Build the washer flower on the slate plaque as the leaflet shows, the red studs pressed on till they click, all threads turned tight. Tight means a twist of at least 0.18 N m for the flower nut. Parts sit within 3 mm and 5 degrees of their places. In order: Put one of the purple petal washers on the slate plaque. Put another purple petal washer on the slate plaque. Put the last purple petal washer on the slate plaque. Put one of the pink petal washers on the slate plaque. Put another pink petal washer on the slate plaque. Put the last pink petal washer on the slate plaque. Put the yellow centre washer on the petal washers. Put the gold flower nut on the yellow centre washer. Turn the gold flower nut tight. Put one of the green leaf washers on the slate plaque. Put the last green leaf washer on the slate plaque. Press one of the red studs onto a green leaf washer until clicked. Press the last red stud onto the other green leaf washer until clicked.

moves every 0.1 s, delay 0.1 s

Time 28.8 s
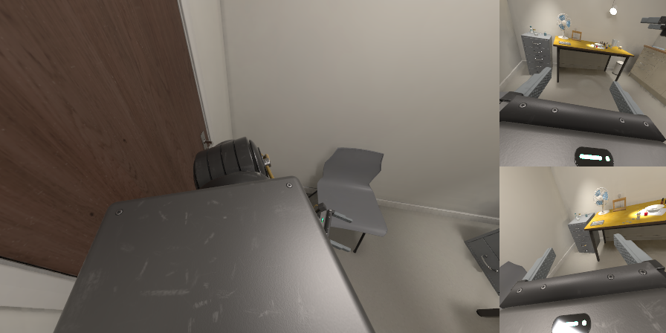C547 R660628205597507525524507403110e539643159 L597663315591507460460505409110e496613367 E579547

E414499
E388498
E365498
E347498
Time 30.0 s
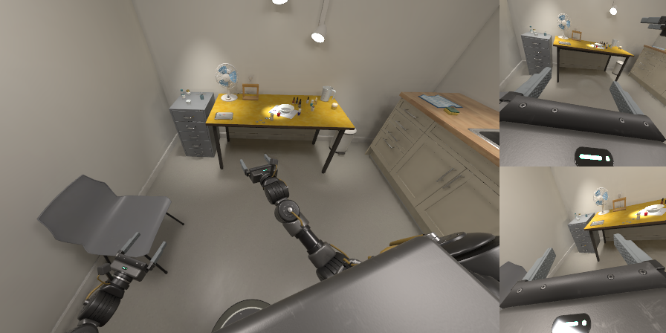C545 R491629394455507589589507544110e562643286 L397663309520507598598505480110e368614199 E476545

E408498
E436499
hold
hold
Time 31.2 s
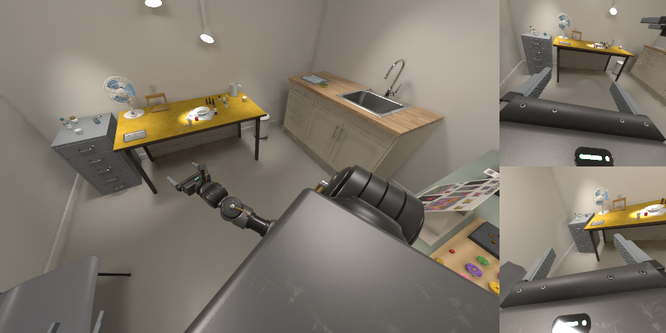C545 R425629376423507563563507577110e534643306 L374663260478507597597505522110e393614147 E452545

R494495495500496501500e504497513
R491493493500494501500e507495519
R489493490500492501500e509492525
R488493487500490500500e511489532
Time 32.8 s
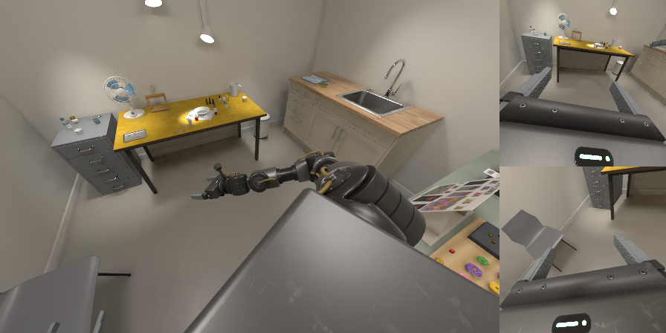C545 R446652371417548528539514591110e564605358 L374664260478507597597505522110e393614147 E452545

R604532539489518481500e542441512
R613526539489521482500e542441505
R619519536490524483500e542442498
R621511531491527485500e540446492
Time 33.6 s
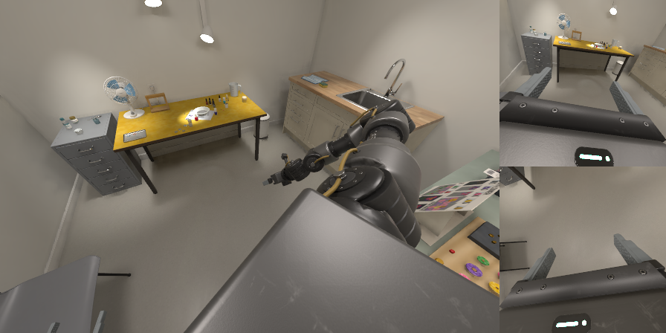C545 R535666395469583546589509544110e596561358 L374663260478507597597505522110e393614147 E452545

R591493494496525493500e526471477
R577492490497523495500e522477478
R566493487498520496500e519481479
R553494487499516497500e516485482
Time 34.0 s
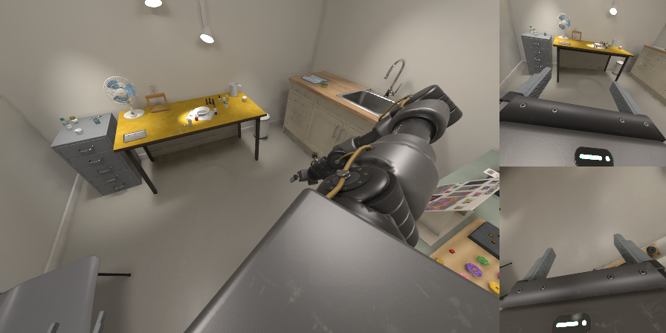C545 R570663392493588548599502511110e607548349 L374663260478507597597505522110e392614147 E452545

R540495489499513498500e512490485 L500500501
R526496492499508499500
R513499496499504499500 L500501500
R504499499 L499499500
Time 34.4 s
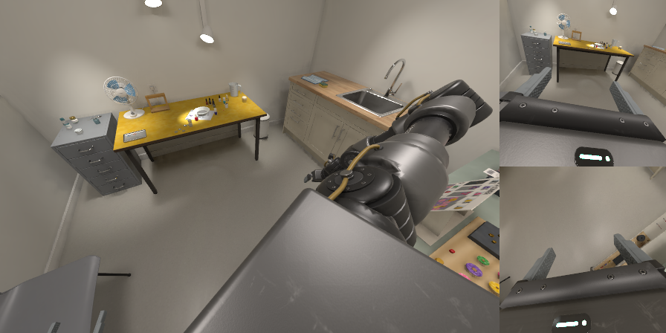C545 R585661388502588547600500496110e612543343 L374663260478507597597505522110e392614148 E452545

hold
R500500499500500500500
hold
hold
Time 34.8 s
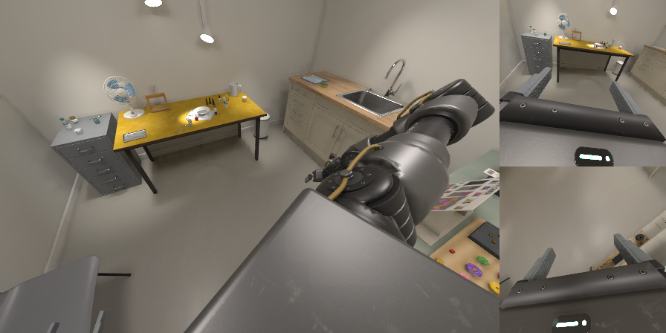C545 R585661388502588547600500495110e613543342 L374663260478507597597505522110e393614147 E452545

R500500500 B502500498
B506500493
B511500487
B516500481
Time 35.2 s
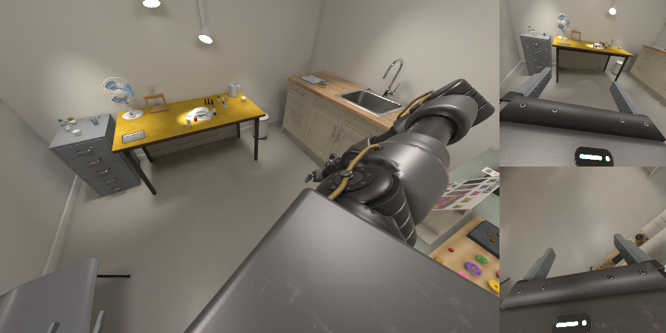C545 R585661388502588547600500495110e612543343 L374663260478507597597505522110e393614147 E452545

B520500475
R500500501 B525499469
L500500501 B530499463
R501500500 B534499459
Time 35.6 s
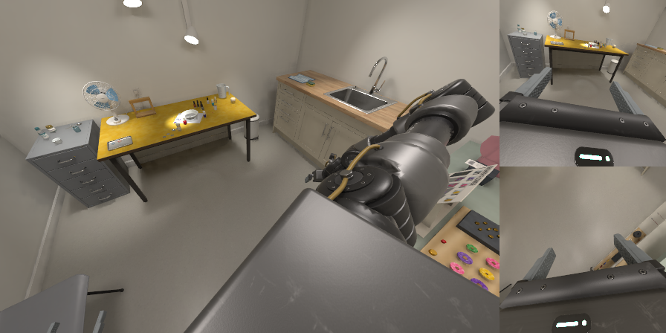C545 R586661388502588547600500495110e612543343 L374663260478507597597505522110e395614145 E452545

L500501502 B538498455
B542498449
R501500500 B547498444
R500501501 B550497441
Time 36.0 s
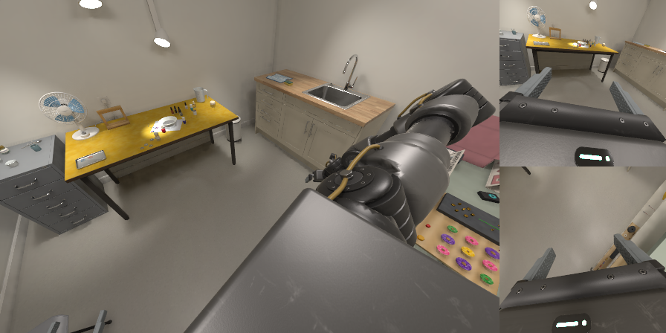C545 R586661388502588547600500495110e612543343 L375663260478507597597505522110e396614144 E452545

B553497435
B556496432
B560496429
R501500500 L500500502 B563496425
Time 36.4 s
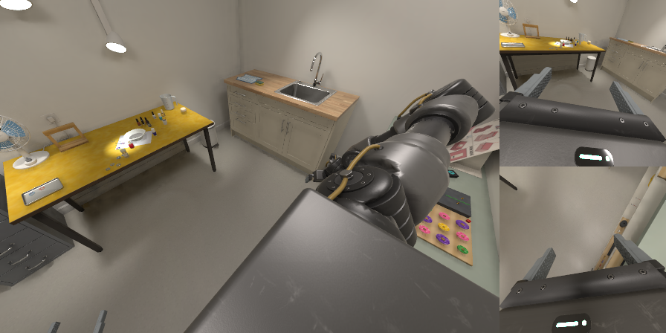C545 R586661388502588547600500495110e613543343 L375663260478507597597505522110e392614148 E452545

B565495424
R500501501 B566495420
R502501500500501500500 B569494417
B571494416
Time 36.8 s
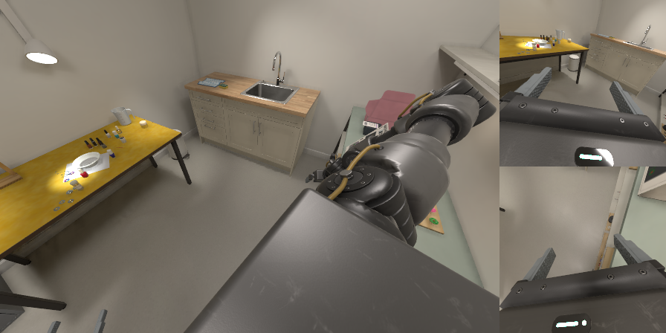C545 R586661388503588547600500495110e612543343 L375663261478507597597505522110e398614142 E452545

B571494416
B573494414
B573494413
B572494414
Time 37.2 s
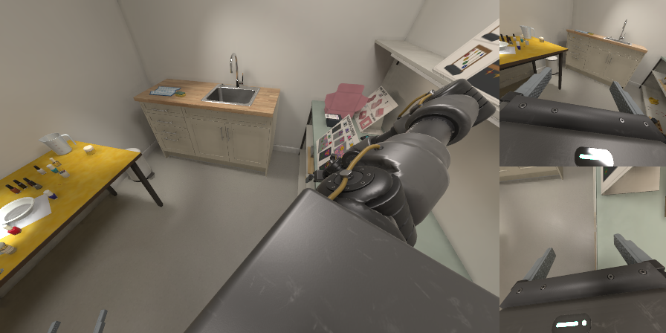C545 R586661388503588547600500494110e612543343 L375663261478507597597505522110e398614142 E452545

B573494413
B572494413
B572494414
B572493414
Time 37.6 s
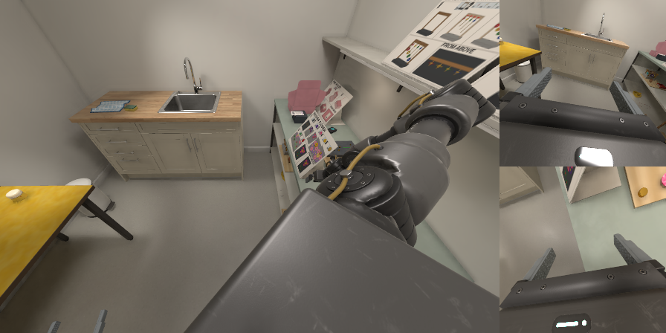C545 R586661388503588547600500494110e612543343 L375663261478507597597505522110e398614142 E452545

B571494416
B568494419
B566494423
B564494424
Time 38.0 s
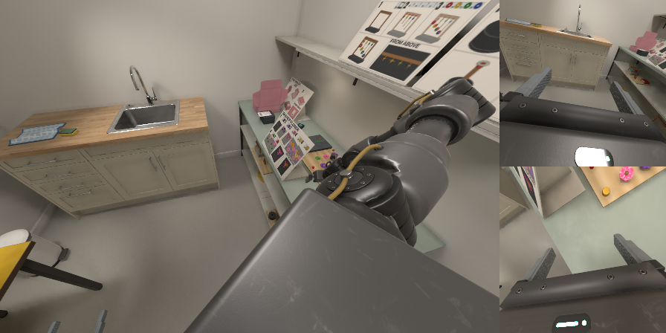C545 R586661388503588547600500494110e612543343 L375664260478507597597505522110e398614142 E452545

B561495429
R501500500 B559495432
L501499499 B557496435
R500500501 B552496440
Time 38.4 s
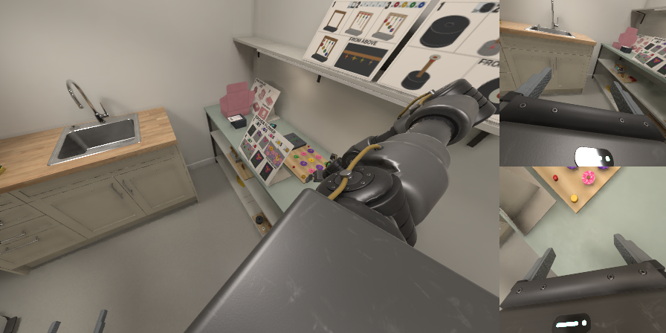C545 R586661388503588547600500494110e612543343 L375663261478507597597505522110e397614143 E452545

B548497445
B546497449
R500500499 B541498456
B538498459
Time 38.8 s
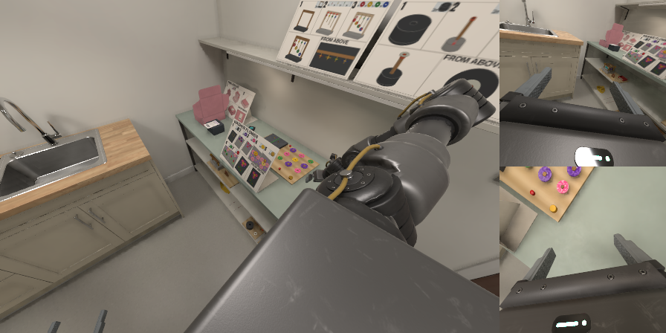C545 R586661388503588547600500494110e612543343 L375663260478507597597505522110e396614144 E452545

R499500500 L500500499 B533498465
B529499470
B524499477
L501499498 B519499481
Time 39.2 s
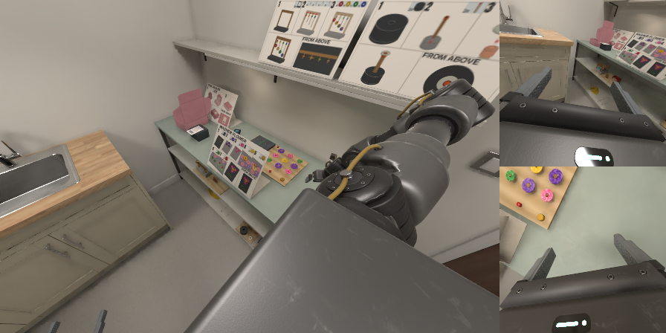C545 R586661388503588547600500494110e613543342 L375663260478507597597505522110e395614145 E452545

R500499500500499500500 B514499486
L500499498 B510499490
B506500494
R500500499 B504500497
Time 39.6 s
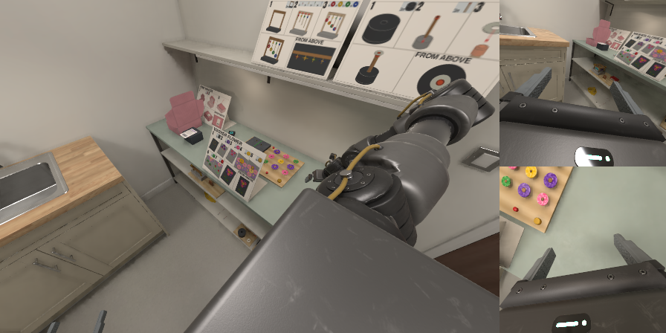C545 R586661388502588547600500495110e613543342 L374663260478507597597505522110e393614147 E452545

B508500496
B516499494
B526499493
B535500494
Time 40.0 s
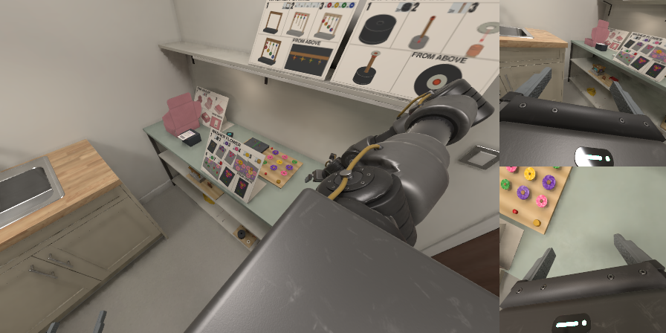C545 R585661389502588547600500495110e612543344 L374663260478506597597505522110e393614147 E452545

B544500495
B550500492
B557500488
B562500487
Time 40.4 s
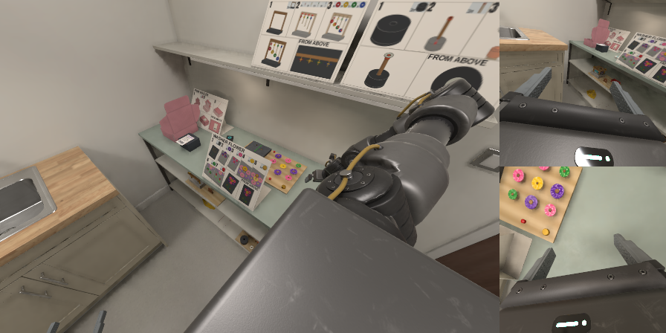C545 R585661388502588547600500495110e613543343 L374663260478507597597505522110e392614148 E452545

B566500485
B569500483
B571500481
B573500479
